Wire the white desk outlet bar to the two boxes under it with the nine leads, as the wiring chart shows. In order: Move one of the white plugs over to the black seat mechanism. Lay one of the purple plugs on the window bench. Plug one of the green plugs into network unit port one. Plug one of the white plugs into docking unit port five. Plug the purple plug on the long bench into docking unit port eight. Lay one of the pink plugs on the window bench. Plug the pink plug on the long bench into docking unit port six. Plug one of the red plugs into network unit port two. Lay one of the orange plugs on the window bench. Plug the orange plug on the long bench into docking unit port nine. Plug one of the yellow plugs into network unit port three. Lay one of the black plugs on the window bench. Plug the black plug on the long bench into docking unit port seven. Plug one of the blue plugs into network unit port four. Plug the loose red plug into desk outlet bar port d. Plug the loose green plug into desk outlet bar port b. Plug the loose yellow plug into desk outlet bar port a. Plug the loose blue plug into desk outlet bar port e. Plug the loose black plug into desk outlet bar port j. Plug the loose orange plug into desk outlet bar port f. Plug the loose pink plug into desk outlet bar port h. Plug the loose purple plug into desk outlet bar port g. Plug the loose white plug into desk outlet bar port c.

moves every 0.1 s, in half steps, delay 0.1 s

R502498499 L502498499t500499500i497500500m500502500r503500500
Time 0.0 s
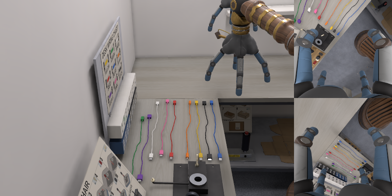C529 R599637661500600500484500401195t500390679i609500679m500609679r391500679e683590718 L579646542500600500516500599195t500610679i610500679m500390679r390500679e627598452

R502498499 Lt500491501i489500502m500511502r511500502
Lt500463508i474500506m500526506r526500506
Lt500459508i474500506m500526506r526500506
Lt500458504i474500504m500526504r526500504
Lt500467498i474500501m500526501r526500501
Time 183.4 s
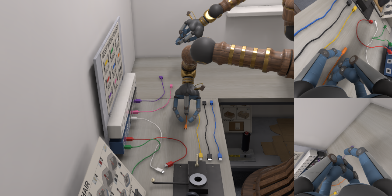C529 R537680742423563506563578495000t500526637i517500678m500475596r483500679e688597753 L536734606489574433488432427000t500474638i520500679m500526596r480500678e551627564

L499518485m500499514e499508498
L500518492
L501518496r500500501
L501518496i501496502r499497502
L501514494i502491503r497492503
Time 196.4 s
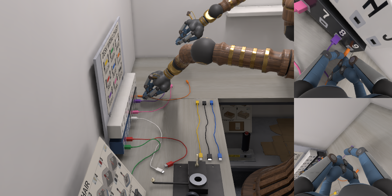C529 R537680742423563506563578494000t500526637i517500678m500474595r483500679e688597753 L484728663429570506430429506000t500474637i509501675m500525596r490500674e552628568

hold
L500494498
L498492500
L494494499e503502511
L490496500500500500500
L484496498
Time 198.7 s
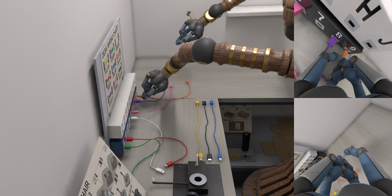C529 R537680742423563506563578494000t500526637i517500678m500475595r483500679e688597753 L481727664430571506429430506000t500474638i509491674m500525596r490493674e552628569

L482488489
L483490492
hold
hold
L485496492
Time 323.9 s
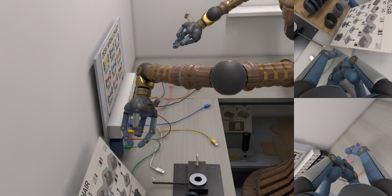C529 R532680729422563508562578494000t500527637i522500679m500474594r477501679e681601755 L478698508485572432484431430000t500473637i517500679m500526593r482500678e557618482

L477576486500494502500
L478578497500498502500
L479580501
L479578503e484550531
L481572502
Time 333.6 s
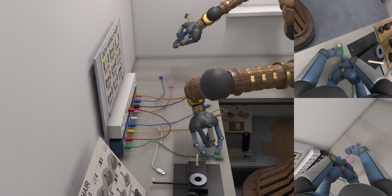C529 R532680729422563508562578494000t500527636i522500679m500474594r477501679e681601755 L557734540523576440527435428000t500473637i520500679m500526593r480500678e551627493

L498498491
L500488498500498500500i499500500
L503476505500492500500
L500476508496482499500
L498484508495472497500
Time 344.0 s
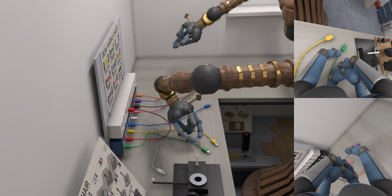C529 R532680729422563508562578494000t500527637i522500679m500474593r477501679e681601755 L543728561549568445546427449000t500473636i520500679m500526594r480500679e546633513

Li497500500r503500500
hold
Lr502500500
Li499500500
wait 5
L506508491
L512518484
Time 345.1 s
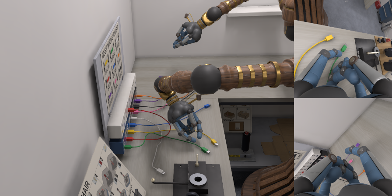C529 R532680729422563508562578494000t500527637i522500679m500474593r477501679e681601755 L543728561548568445546427449000t500473636i517500679m500526594r483500679e546633513

L517524480
L517528480
L514528485502500500500e499516494
L511524490e499512498
L508518492e500510502
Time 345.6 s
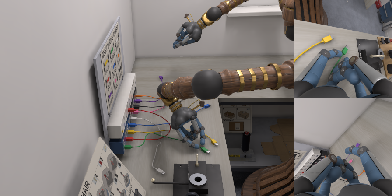C529 R532679729422563508562578494000t500527637i522500679m500474593r477501679e681601755 L546735557548569446546427449000t500473637i517500679m500526593r483500679e547636510

L506516493
L503514495
L503518495i501497501r499497501
Li502493502r497493502
Li504487503r495488504
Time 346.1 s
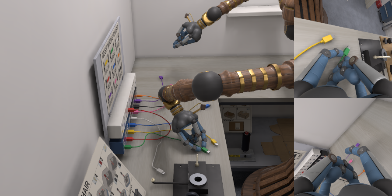C529 R533680729422563508562578494000t500527637i522500679m500474593r477501679e681601755 L547738556549568446546427449000t500473637i515506677m500526594r485505677e547638510

Li506482504r492482505
Li509482504r490482505
Li510482504r487482505
L503516497
Li490497497r511497496
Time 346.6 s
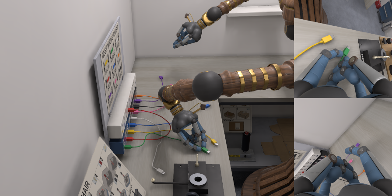C529 R533680729422563508562578494000t500527637i522500679m500474593r477501679e681601755 L547737556549568445545427449000t500473637i515503678m500526594r486502678e547638510

Li478497486r522497486
hold
hold
hold
hold
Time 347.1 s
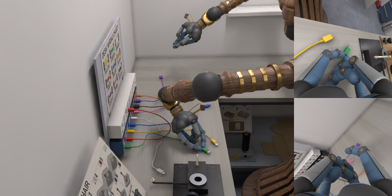C529 R532680729422563508562578494000t500527636i522500679m500474594r477501679e681601755 L547738556549568445545427449000t500473637i511506676m500526594r490506676e547638510

hold
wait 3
L505506495
L508504494
L508498492
L511494490
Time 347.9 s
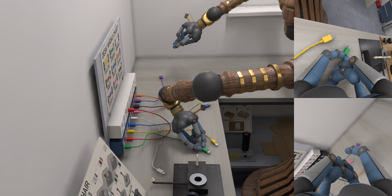C529 R532680729422563508562578494000t500527636i522500679m500474593r477501679e681601755 L547738555548568446546427449000t500474637i511503676m500526594r490503676e547638509

L511490488
L509486490
L503476495500504500500
L502466500500510500500i481499487r519500487
L502456500500518500500i480499486r519499486e499464512
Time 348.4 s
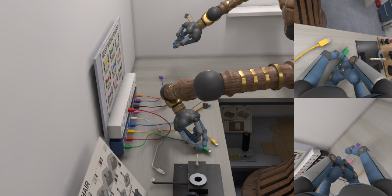C529 R532680729422563508562578494000t500527637i522500679m500474593r477501679e681601755 L549733554546569444544428447000t500473637i511500676m500526594r490499676e547634507

L503450497500524500500r520499486e498458518
L506456493500528500500e500446525
L509468488500528500500e502442527
L512474484498528500500e503452521
L512472484498528500500
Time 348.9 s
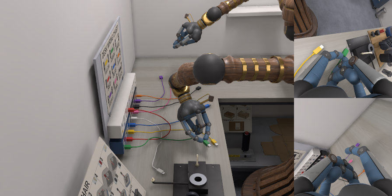C529 R532679729422563508562578494000t500527636i522500679m500474594r477501679e681601755 L550722552530569434529427438000t500473637i511499676m500526594r490498676e548619511

L514474485500528498500
L512472484500528498500
L512472484498528500500
L512472484498528500500
L512472486500530500500e508466502
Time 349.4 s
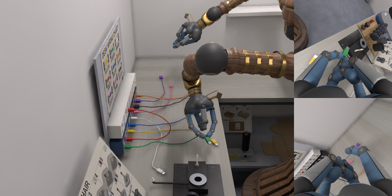C529 R532680729422563508562578494000t500527637i522500679m500474593r477501679e681601755 L552715547512568428511427433000t500473637i511499676m500526594r490498676e550611510

L508472485500532500500
L501472488500534500500
L492474492500536500500
L480478497498536500500
L472482504498536500500e506476510
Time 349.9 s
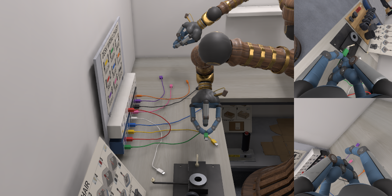C529 R532680729422563508562578494000t500527637i522500679m500474594r477501679e681601755 L550708545488568428488427433000t500474637i511499676m500526594r490498676e552602510

L468486507500532500500e506480508
L465488508500530502500e502498492
L465488508500530502500
L465488508500528500500
L465488508500528500500
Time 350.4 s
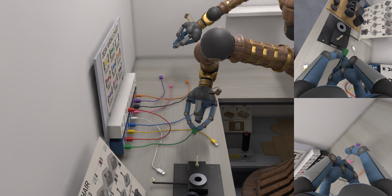C529 R532680729422563508562578494000t500527637i522500679m500474593r477501679e681601755 L539704548468568434469426440000t500473637i511499676m500526594r490498676e554599509

L465490508500530502500
L466490506500530502500
L464490506502530500500
L464488506502530500500e508496467
L464488506500530502500e504516460
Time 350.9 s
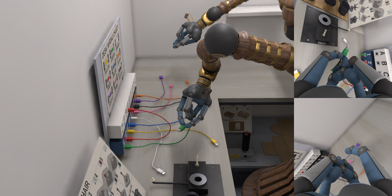C529 R532680729422563508562578494000t500527637i522500679m500474593r477501679e681601755 L528702551451568445454426451000t500473637i511499676m500526594r490498676e556595504

L464490506500528502500e503522455
L464490506502528500500e508512459
L463488508501530502500e510508457
L464488506500530502500e510522449
L466488506500530502500e510532443
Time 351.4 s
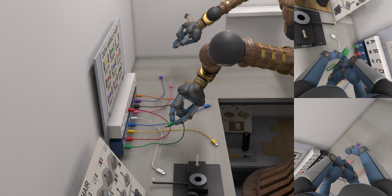C529 R532680729422563508562578494000t500527637i522500679m500474593r477501679e681601755 L517699554438567460442426465000t500474637i511499676m500526594r490498676e558599492

L464488506501530502500e514528444
L462490505501530502500e517518448
L462490505502530500500e521516449
L464488506502530500500e521526446
L462488505501530502500e522518450
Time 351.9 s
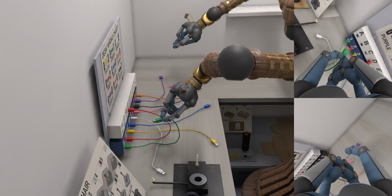C529 R532680729422563508562578494000t500527637i522500679m500474593r477501679e681601755 L506696557429567479435426482000t500473637i511499676m500526594r490498676e563605477

L462490505501530502500
L462488505501530502500
L462490505502528500500
L460494505502528500500
L460502503502524500500
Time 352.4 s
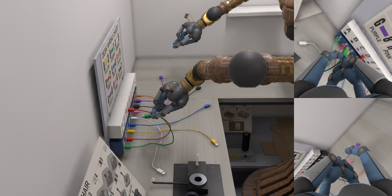C529 R532680729422563508562578494000t500527636i522500679m500474593r477501679e681601755 L494693560425567499433425500000t500473637i511499676m500526594r490498676e569604468

L464512504502518500500
L467520502502510500500
L471526501
L475530500
L475528500
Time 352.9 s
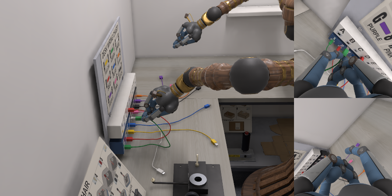C529 R532680729422563508562578494000t500527637i522500679m500474593r477501679e681601755 L485699561426567505434425505000t500473637i511499676m500526594r490498676e568609467

L478526499
L484522500
L488514499
L494508501
hold
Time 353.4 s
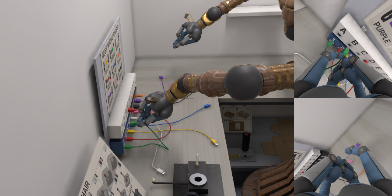C529 R532680729422563508562578494000t500527636i522500679m500474594r477501679e681601755 L480705562426567506434425505000t500474637i511499676m500526594r490498676e566614468

hold
L501498496
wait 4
L494498501
L485496503499500498500
L483496502
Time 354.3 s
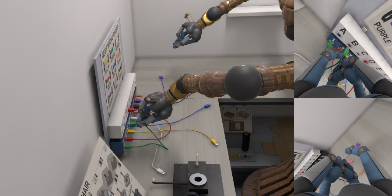C529 R532680729422563508562578494000t500527636i522500679m500474594r477501679e681601755 L479705562426567505433426505000t500474637i511499676m500526594r490498676e565614470

L483496502
L488496499500498500500
L492496498
hold
hold
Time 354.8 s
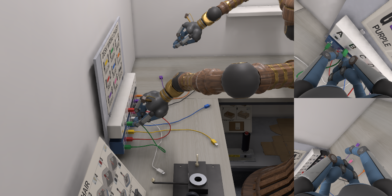C529 R532680729422563508562578494000t500527637i522500679m500474593r477501679e681601755 L476704562427568504432426505000t500473637i511496676m500526594r490496676e564613471

hold
L497498497
hold
hold
L494498499
L488496497
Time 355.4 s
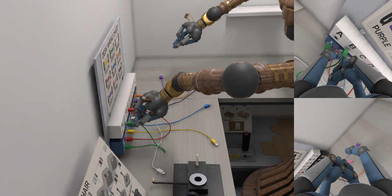C529 R532680729422563508562578494000t500527637i522500679m500474593r477501679e681601755 L476704562427568504432427505000t500473637i511496676m500526594r490496676e564613471

L482494498
L476492498
L473492500e493496511
L469492499e493498511
L469494499e493502511
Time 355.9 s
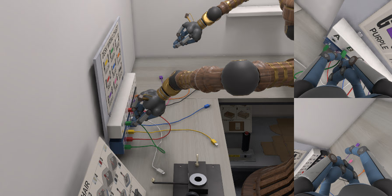C529 R533679729422562508562578494000t500527637i522500679m500474593r477501679e681601755 L473702563427568504432427505000t500473637i511489676m500526594r490489675e563612473

L472498497
hold
hold
L491502496
L499506496
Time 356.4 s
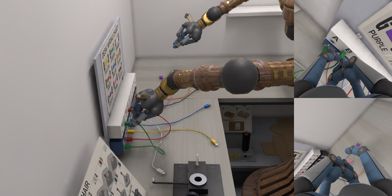C529 R532680729422563508562578494000t500527637i522500679m500474593r477501679e681601755 L472703563427569504432427505000t500473637i511488676m500526594r490489675e563612473

L505508495
L509508496
L507504498
hold
hold
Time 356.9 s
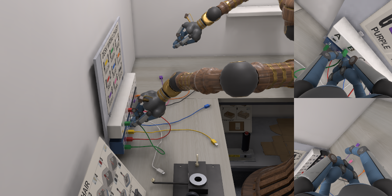C529 R532680729422563508562578494000t500527636i522500679m500474594r477501679e681601755 L473704563426568504433426505000t500474637i511496676m500526594r490497676e563613472

hold
Li502501498r498500498
Li511500501r489500501
Li511500501r489500501
Li511500501r489500501
Li502501501r497502501
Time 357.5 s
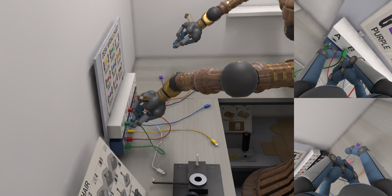C529 R532680729422563508562578494000t500527637i522500679m500474593r477501679e681601755 L473704563426568504433426505000t500473637i521497676m500526594r480497676e564613472

Li497502502r502503502
Li495503502r504503502
Li496502501r503502502
hold
hold
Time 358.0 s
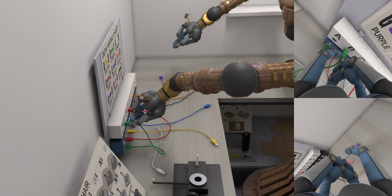C529 R532680729422563508562578494000t500527637i522500679m500474594r477501679e681601755 L473704563426567504433426505000t500473637i518499678m500526594r482500679e564613472

L513482497
L528462494
L551450494
L571452497500496500500
L582464499500484500500e506466508
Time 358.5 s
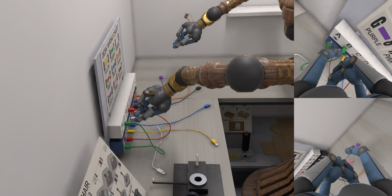C529 R532680729422563508562578494000t500527637i522500679m500474593r477501679e681601755 L483695562426567504433426504000t500473637i518499678m500526594r482500679e568606469

L583476504500474500500e489476528
L571490511500468500500e472494547
L558504514500462498500e458510564
L550510514500460498500e453518573
L548510514498460500500
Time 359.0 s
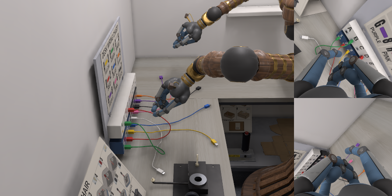C529 R532680729422563508562578494000t500527637i522500679m500474593r477501679e681601755 L502693564428568483434426484000t500473636i518499678m500526594r482500679e562604480

L548512514498460500500
L546512513498458500500
L546512513498458500500
L546512513500460498500e472512580
L546512513500460498500e482478590
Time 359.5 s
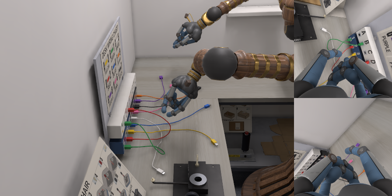C529 R532680729423563508562578494000t500527637i522500679m500474593r477501679e681601755 L514696567440568458444427461000t500473637i518499678m500526593r482500679e552610499

L546510513498460500500e487466596
L546510515498460500500e487482585
L544510513500458500500e492488576
L545512511500458498500e493500564
L545510511500460498500e495502556
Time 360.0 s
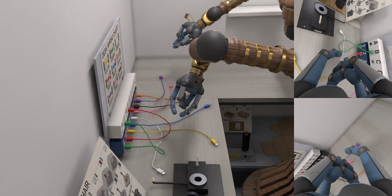C529 R532680729422563508562578494000t500527637i522500679m500474593r477501679e681601755 L527699570459567438463426444000t500473636i518499678m500526594r482500679e550604520

L544510513500460498500e497498555
L542510512500460500500e496504549
L543510510500462500500e501496548
L543510508500462500500e501496539
L543508508502460500500e497512528
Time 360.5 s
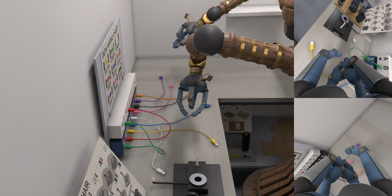C529 R532680729422563508562578494000t500527636i522500679m500474593r477501679e681601755 L540702573484567428486426434000t500473637i518499678m500526593r482500679e550603533

L543512508502460499500e493526513
L543512508500462498500e492528508
L543510508500462498500e493526504
L544514507500460500500e493526502
L542522506500462500500e492530498
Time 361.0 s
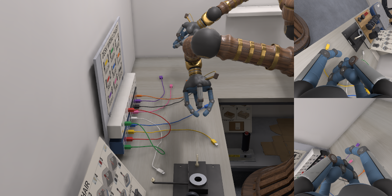C529 R532680729422563508562578494000t500527637i522500679m500474593r477501679e681601755 L553706576511568427511427433000t500473637i518499678m500526594r482500679e549609534

L536542505502468500500e491538502
L528564503502474499500e489554503
L516576500500484498500e489560510
L508576500
L504558499
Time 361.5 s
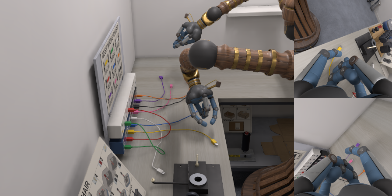C529 R532680729422563508562578494000t500527636i522500679m500474594r477501679e681601755 L559723577526567431523426437000t500473637i518499678m500526593r482500679e546622536

L502536499
L503516497
hold
L500498498
hold
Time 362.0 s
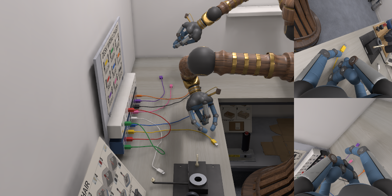C529 R532680729422563508562578494000t500527637i522500679m500474593r477501679e681601755 L559728577525568431523427436000t500473637i518500678m500526594r482500679e546625536

hold
hold
hold
L507512489500498500500
L511526480
L512534476500498500500e498518491
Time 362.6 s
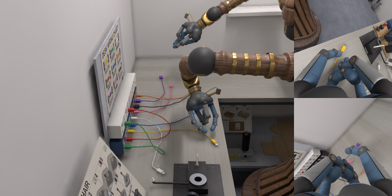C529 R532680729422563508562578494000t500527637i522500679m500474593r477501679e681601755 L560731575526568431524426437000t500473636i518499678m500526594r482500679e545627535

L509534482e499516498
L508526485
L507518487
L504518491
L501520496i500500501r500499500
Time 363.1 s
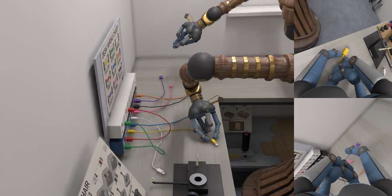C529 R532680729422563508562578494000t500527637i522500679m500474593r477501679e681601755 L562737572526568431524426437000t500473637i517501678m500526593r483502678e545631534

L501516496i501497502r499495501
L503512495i503491504r497489502
Li504484504r496483503
Li507482505r494482504
Li510482504r493482504
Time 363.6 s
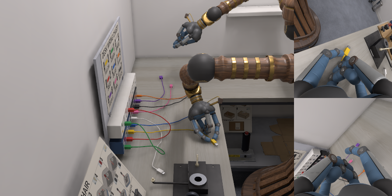C529 R532680729422563508562578494000t500527637i522500679m500474593r477501679e681601755 L562738572526567431524426437000t500474636i514505678m500526594r484505678e545631534

Li491486497r509486498
Li478490486r522491486
hold
Li482490487
hold
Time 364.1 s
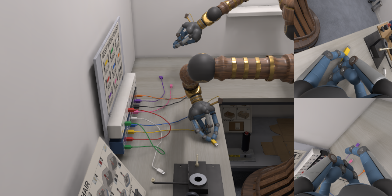C529 R532680729422563508562578494000t500527637i522500679m500474593r477501679e681601755 L562738572526567431524426438000t500473637i509504677m500526593r489504677e545632534

hold
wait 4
L503510495
L504508493
L505502489
L505496487
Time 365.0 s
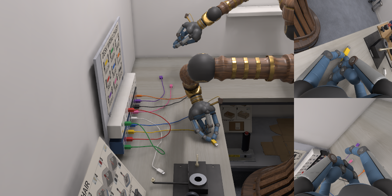C529 R532680729422563508562578494000t500527637i522500679m500474593r477501679e681601755 L562738571526567431524426437000t500474637i509502676m500526594r489502677e545631533

L506494485
L505492487i482496487r518497488
L502488490502502500500i482500488r518500488
L497480497502504500500i482501487e501480502
L485462501500512500500i481499486r519500487
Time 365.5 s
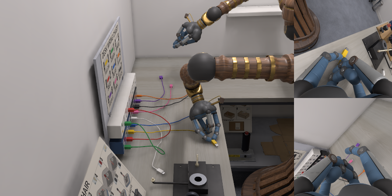C529 R532680729422563508562578494000t500527637i522500679m500474593r477501679e681601755 L562735569525568431523427436000t500473637i509495676m500526593r489495676e545627531

L477450501500520500500i480497486r520498486
L469448499500524502500i480497486r520497486
L466452494498528501500
L467462492498530500500e506464510
L466470488500530500500e506468508
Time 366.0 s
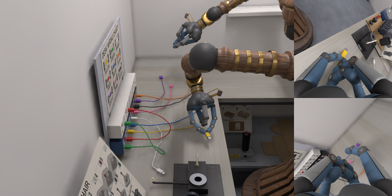C529 R532680729422563508562578494000t500527636i522500679m500474594r477501679e681601755 L554723569510568427510427433000t500473637i509491676m500526594r489491676e547617532

L468476486500530500500
L471478485498530501500
L470478487498530501500
L468478486500528500500
L468478486500528500500
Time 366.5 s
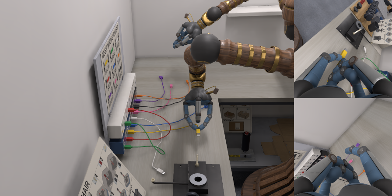C529 R532680729422563508562578494000t500527637i522500679m500474593r477501679e681601755 L544716566490567427490426433000t500474637i509491676m500526594r489491676e548609530

L469478484500530502500e509468490
L471478485500530502500e510466492
L471478485500528500500
L469480484500528500500
L467478484500530502500
